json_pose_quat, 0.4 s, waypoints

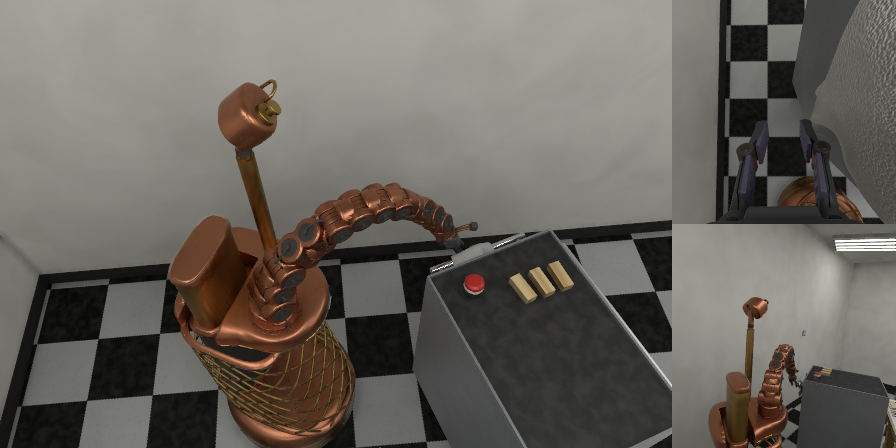R 537 507 801, 41 22 -88, 48 -88 1, 39. Camera 639 -635 2572, -27 50 -82, 92 39 -6
{"arm": {"position": [0.537, 0.507, 0.801], "rotation": [0.058, -0.940, -0.243, -0.234], "gripper": 0.039}}

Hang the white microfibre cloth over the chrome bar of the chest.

{"arm": {"position": [0.534, 0.507, 0.803], "rotation": [0.059, -0.939, -0.247, -0.234], "gripper": 0.044}}
